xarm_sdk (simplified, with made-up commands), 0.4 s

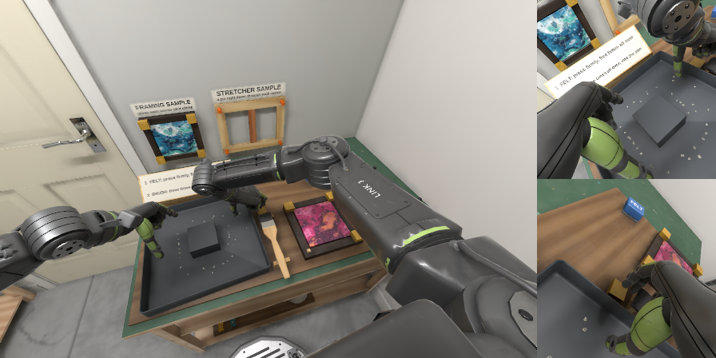R 516 -109 870, 0 1 -100, 10 -100 -1, 70, tips 15 4 124, 24 89 125, 7 89 125, -10 40 66, -22 39 60. L 446 120 960, -10 -28 -95, -94 33 0, 71, tips 16 12 123, 15 -106 124, 6 -44 74, -10 -40 67, -21 -39 60. Base. Camera 100 -27 1427, 66 -25 -71, -35 -94 0
right.set_servo_cartesian([515.7, -109.4, 869.7, -179.5, 0.0, 5.6])
right.set_gripper_position(622)
right.move_thumb(14.7, 4.0, 123.9)
right.move_index(24.0, 89.1, 125.3)
right.move_middle(6.5, 89.4, 124.9)
right.move_ring(-10.0, 40.5, 66.0)
right.move_little(-21.6, 39.0, 59.7)
left.set_servo_cartesian([446.1, 119.9, 960.5, 179.7, -17.4, -109.2])
left.set_gripper_position(633)
left.move_thumb(15.5, 11.8, 123.1)
left.move_index(14.8, -105.5, 123.7)
left.move_middle(6.1, -43.8, 74.1)
left.move_ring(-9.9, -39.8, 66.5)
left.move_little(-20.9, -39.4, 60.0)
base.move(0.0, 0.0, 0.0)

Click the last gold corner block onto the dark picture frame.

right.set_servo_cartesian([515.9, -111.8, 869.6, -179.5, 0.0, 5.6])
right.set_gripper_position(625)
right.move_thumb(15.2, 3.5, 124.0)
right.move_index(23.9, 89.7, 125.1)
right.move_middle(6.8, 90.0, 124.8)
right.move_ring(-10.0, 40.6, 65.9)
right.move_little(-21.2, 39.3, 59.0)
left.set_servo_cartesian([446.1, 119.9, 960.4, 179.7, -17.4, -109.2])
left.set_gripper_position(629)
left.move_thumb(15.4, 11.8, 123.1)
left.move_index(14.8, -105.5, 123.8)
left.move_middle(5.7, -43.9, 74.1)
left.move_ring(-9.9, -39.8, 66.2)
left.move_little(-20.7, -39.4, 60.0)
base.move(0.0, 0.1, 0.0)
